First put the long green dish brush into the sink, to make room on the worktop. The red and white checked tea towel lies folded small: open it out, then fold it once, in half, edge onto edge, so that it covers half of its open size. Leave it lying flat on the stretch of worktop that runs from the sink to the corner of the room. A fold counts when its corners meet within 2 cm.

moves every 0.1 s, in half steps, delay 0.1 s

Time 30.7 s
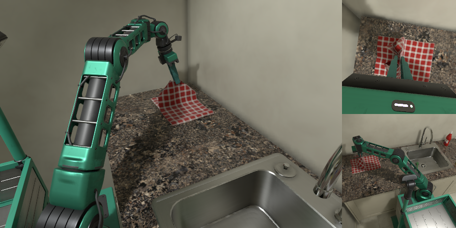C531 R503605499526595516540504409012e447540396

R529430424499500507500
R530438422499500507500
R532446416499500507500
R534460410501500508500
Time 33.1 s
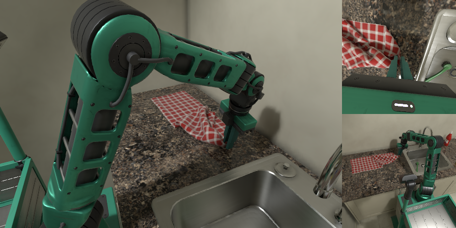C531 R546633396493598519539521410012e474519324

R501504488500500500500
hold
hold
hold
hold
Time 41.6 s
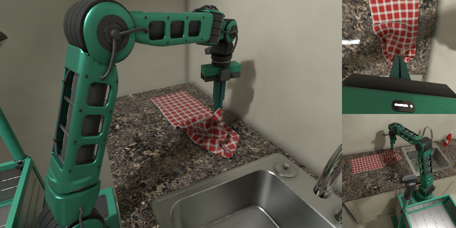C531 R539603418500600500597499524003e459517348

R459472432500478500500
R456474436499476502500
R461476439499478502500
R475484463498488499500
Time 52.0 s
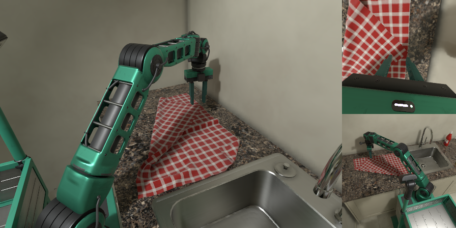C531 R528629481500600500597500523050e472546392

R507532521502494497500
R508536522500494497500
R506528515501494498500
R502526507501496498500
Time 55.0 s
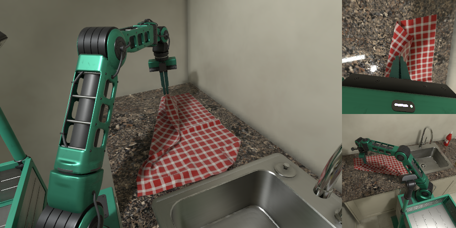C531 R485615485505600500600495505003e446533388

R396502513498514499500
R401510514498514499500
R401514514500514497500
R402522515501514498500
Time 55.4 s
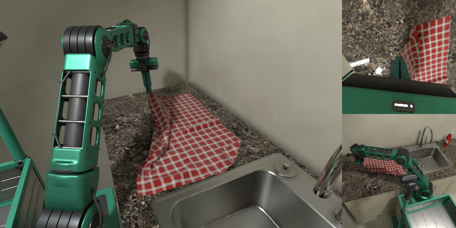C531 R463616488507600499600493494003e436533389

R402530518501514498500
R408538520500514497500
R410540518498514499500
R415540518500514500500
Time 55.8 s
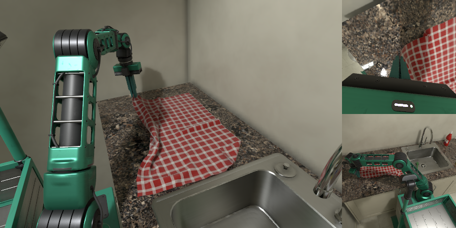C531 R443623492509600498598491483003e427536393

R424536517501512498500
R432532516501508498500
R442528513501506498500
R447526512500508500500
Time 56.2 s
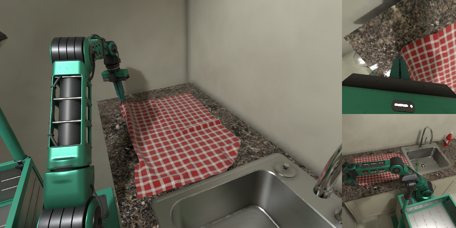C531 R426631496509600498596490474003e420541398

R450524512500508500500
R469512507
hold
hold
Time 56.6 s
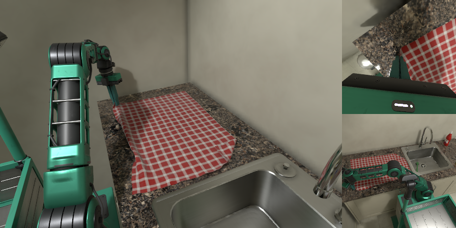C531 R417636498510599497595490470003e415545402

hold
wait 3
R500500500
hold
hold
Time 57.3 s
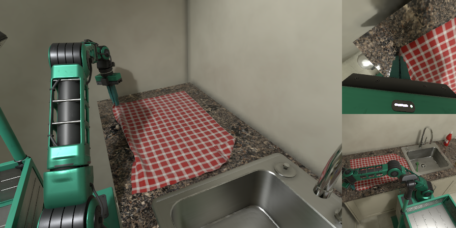C531 R417636498509600497595490470003e416545402

R497498500
hold
R501480498500508500500
R507444498502520501500
R513418500505524504500
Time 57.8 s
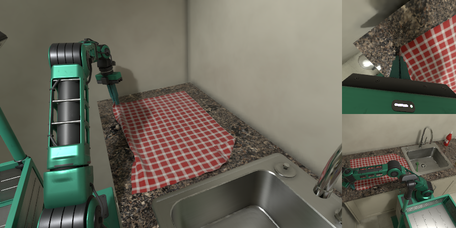C531 R418633498509600497593490465003e416545402

R517414498503520502500e515500504
R522416494502514501500e509506507
R521420493e508504506
R526416492
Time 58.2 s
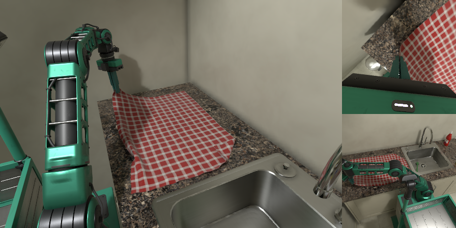C531 R422614498507600499588494453003e415543400

R526420492
R521434493
R508470496
hold
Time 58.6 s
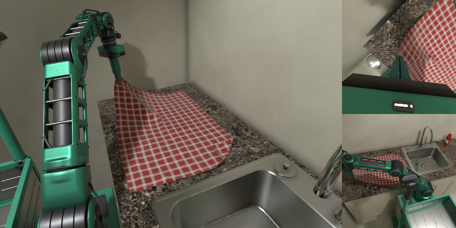C531 R427599497507600499588493453003e414542398

hold
hold
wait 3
R483524502500494503500
R468550505501488506500
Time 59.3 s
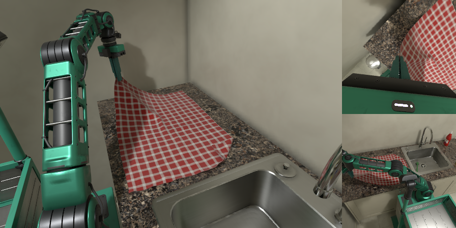C531 R427600497507600498588493454003e414542399

R464560507502488507500
R464558507502488507500
R467558507501488506500
R468558505502488504500
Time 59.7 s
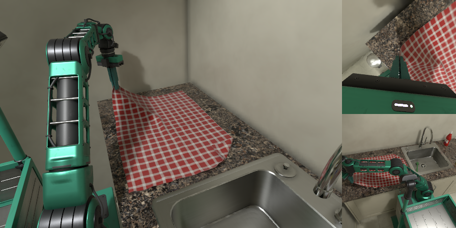C531 R420613498502600500593498462003e418542398

R474556505
R481552505
R482554504
R486550502
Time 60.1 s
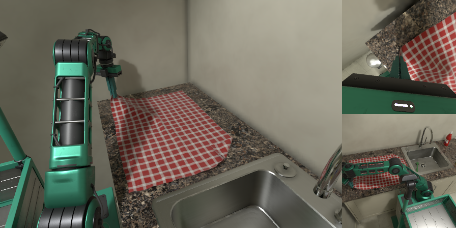C531 R415626500501600500594499466003e420543400

R489546501
R494538501499500502523
R497522500
R497506500502500501500
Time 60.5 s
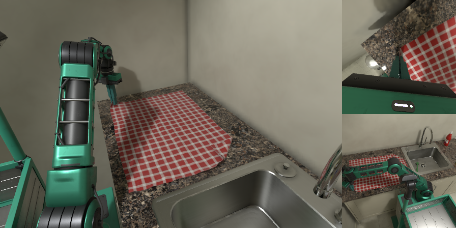C531 R414636500500600500594500466003e423545402

hold
hold
hold
R497498500
R485492503504500511500
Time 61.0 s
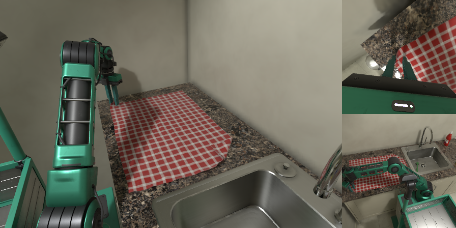C531 R413636500500600500594500466026e424545402

R470486509507500523500
R469488511509500525500
R464498510507500521500
R468512508504500511500
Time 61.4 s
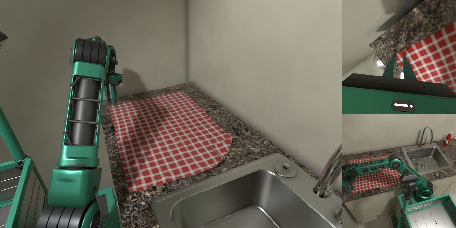C531 R409634502487599505593514466026e433544401

R475524509502500504500
R484518505
R494502501
R496462499
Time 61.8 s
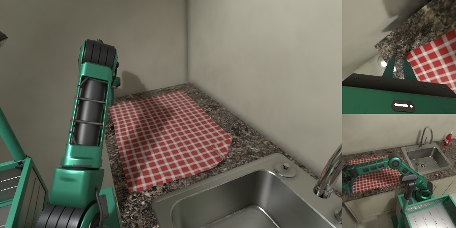C531 R404638504482598507592519467026e436546403

R501430496
R526430477
R558446459500500497504
R575470442498502496500
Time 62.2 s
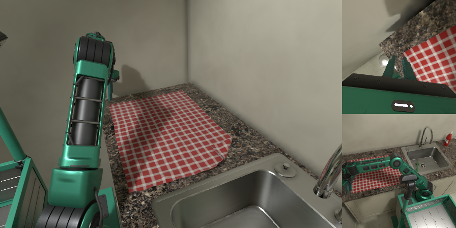C531 R406627502482598507592519467026e435542399

R583488435498502496506
R589494435498500496500e570474453
R587494434498500496508
R586496432496502495500
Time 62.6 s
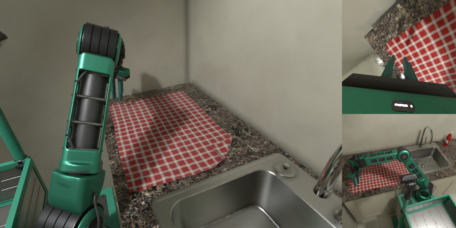C531 R425622488485599507593516466032e447532386

R587494434
R586494435497500498500
R591496432496500495504
R586494432496502495500
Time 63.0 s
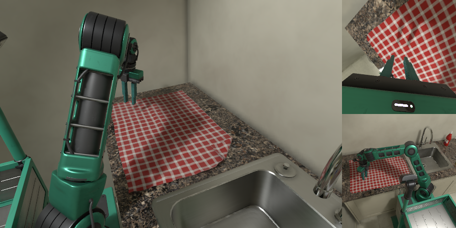C531 R444622474488599505593513465034e455525372

R586494435498502496500
R591494432498502496500
R588494432498500496504
R586494435498500496500
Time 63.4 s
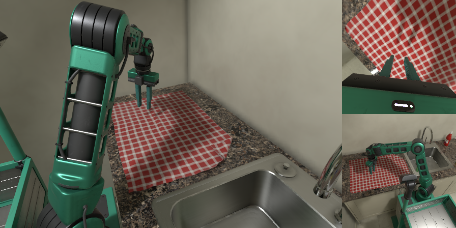C531 R464621459491600504593510463038e457520358

R586494435498502496500
R586494435496502495500
R588494432496502495504
R587494434
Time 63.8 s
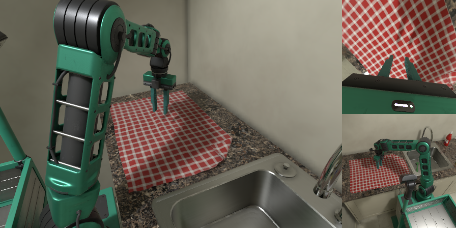C531 R484620445494600503593507463042e457517348

R591494432498500496500
R588494432498500496500
R587494434498502493504
R590498433
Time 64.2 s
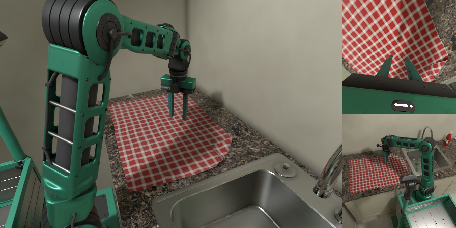C531 R503619430496600502593504462046e456515342

R586502435498502496500
R583514435498502496500
R579528440
R575542442e567522509
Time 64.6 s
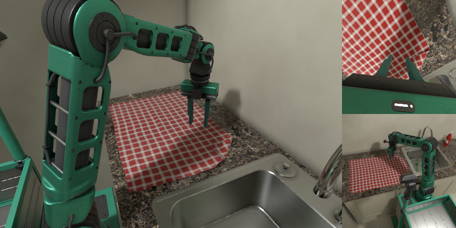C531 R523620416499600500592501461050e458515339

R570548446
R540530468
hold
R496496499
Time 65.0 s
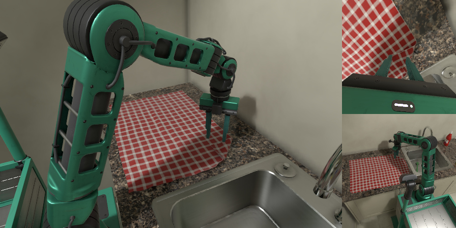C531 R537629405499600500592501461050e466517338

hold
hold
hold
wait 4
R494524501502510501495
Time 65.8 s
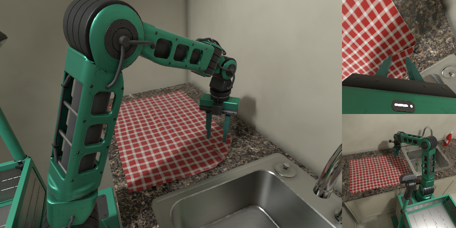C531 R537629405500600500592500461050e466517339

R490548503502518501500
R494546501502512501500
R497528500
R498512499500500500486
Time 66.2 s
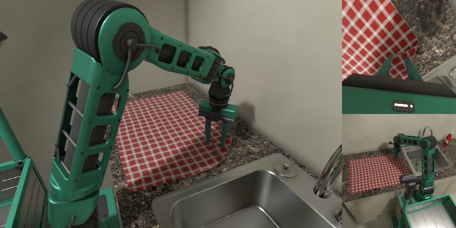C531 R536637406499600501589501454045e469518339

R501502498500500500471
R505502496
R508502493502500501492
R512502491500500500492
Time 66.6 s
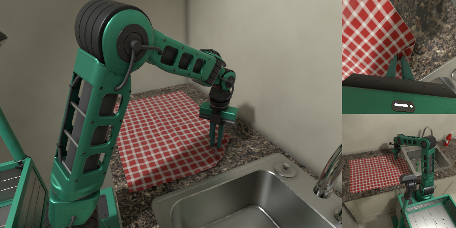C531 R537638406499600501588501453015e470519340

R513502490500500500495
R513502490
R512502491
R506502495
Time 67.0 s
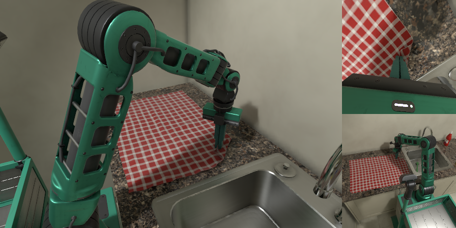C531 R540638404499600501588502453002e471519339

R504502495
hold
hold
hold
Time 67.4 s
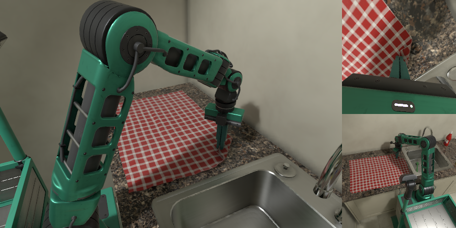C531 R541638403499600501588502453002e471519339

R511478493
R524458486498500499500
R535458481
R543472480500500497500
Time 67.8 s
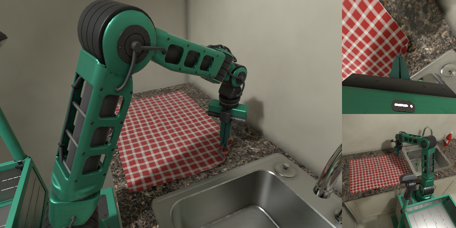C531 R545633401499600500589501453002e471519339

R550486481
R552498482
R545510487
R538516494
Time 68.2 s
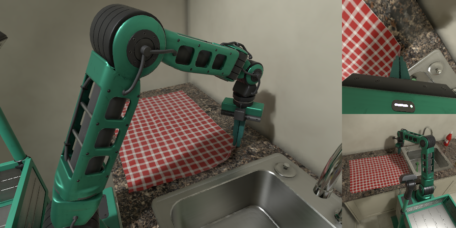C531 R556631398500600500588500453002e475521340

R532518497
R531520499
R516510499
R504502501
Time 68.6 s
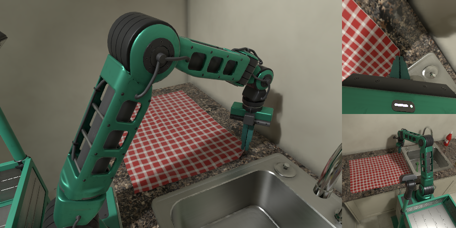C531 R563636397500600500588500453002e481524342

R498496499
hold
hold
R497496500500500500524
hold
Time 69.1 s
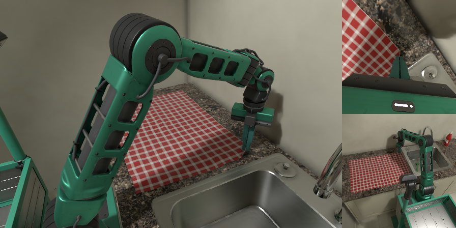C531 R564636397500600500588500453002e482525342

hold
hold
hold
hold
